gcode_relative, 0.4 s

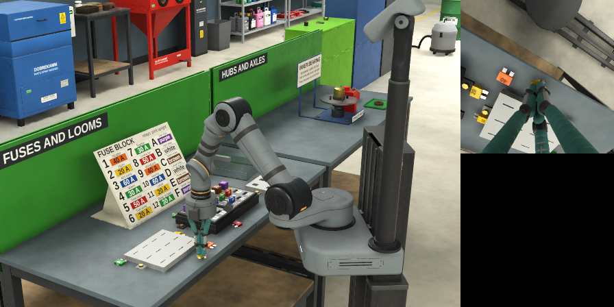R 443 -149 840, 1 0 -100, -63 77 0, 2. Base. Camera 426 1730 1875, -4 -94 -35, -100 4 0

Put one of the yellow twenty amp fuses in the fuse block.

G91 G1 X-3.6 Y-9.1 Z23.4 A0.3 B0.3 C23.4 S45.0
